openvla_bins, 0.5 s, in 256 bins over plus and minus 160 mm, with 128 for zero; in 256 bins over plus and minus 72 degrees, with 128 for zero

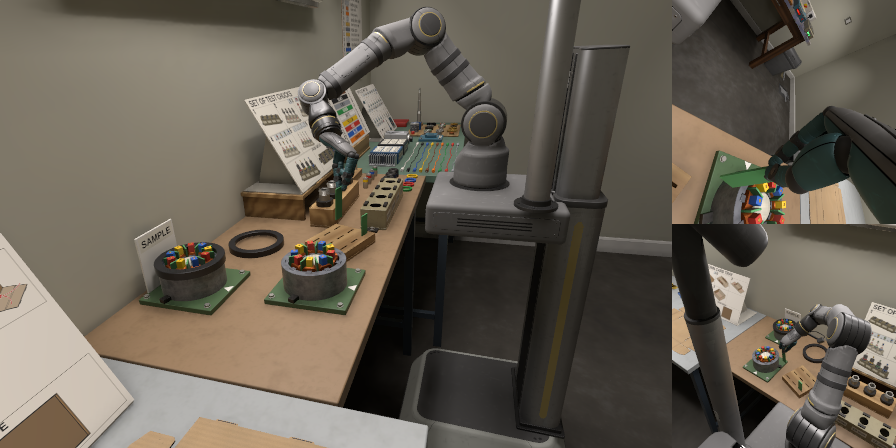R 13 -84 905, -10 99 12, 70 16 -69, 0, tips 13 32 104, 15 43 105, 6 37 54. Base. Camera 1274, -5 -92 -38

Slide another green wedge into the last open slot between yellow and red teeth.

120 148 78 131 178 149 0 128 128 128 128 128 128 128 128 128 128 128 128
